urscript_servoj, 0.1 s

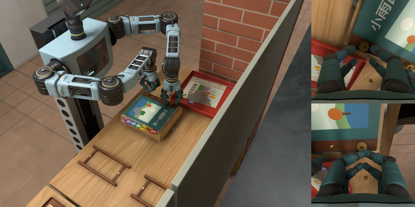R joints 88 -11 -94 87 -92 85 103, 317 158 92, 0 0 -100, -100 8 0, 0, tips 16 -1 126, 19 6 127, -19 5 128, -19 -6 128. L joints 91 42 -97 106 -91 84 -92, 449 143 90, -1 -1 -100, -92 -39 1, 31, tips 19 23 131, 19 -25 131, -19 -23 131, -19 23 131. Torso joints 680. Base. Camera 901 -710 1048, -38 59 -71, 86 50 -5
servoj([1.5382, -0.1972, -1.6481, 1.5230, -1.6015, 1.4881, 1.8004]) # right
rq_move(255) # right
set_thumb([0.016, -0.001, 0.126]) # right
set_index([0.019, 0.006, 0.127]) # right
set_middle([-0.019, 0.005, 0.128]) # right
set_ring([-0.019, -0.006, 0.128]) # right
servoj([1.5807, 0.7256, -1.6925, 1.8533, -1.5923, 1.4604, -1.6138]) # left
rq_move(183) # left
set_thumb([0.019, 0.023, 0.131]) # left
set_index([0.019, -0.025, 0.131]) # left
set_middle([-0.019, -0.023, 0.131]) # left
set_ring([-0.019, 0.023, 0.131]) # left
set_torso([0.680])
set_base([0.000, 0.000, 0.0000])

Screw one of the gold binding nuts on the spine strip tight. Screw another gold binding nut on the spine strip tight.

servoj([1.5390, -0.1691, -1.6516, 1.5536, -1.6013, 1.4928, 1.7960]) # right
rq_move(254) # right
set_thumb([0.018, -0.008, 0.130]) # right
set_index([0.019, 0.007, 0.128]) # right
set_ring([-0.019, -0.005, 0.128]) # right
servoj([1.5814, 0.7110, -1.6910, 1.8459, -1.5910, 1.4606, -1.6061]) # left
rq_move(188) # left
set_thumb([0.018, 0.023, 0.131]) # left
set_index([0.019, -0.022, 0.131]) # left
set_base([0.000, 0.000, 0.0002])
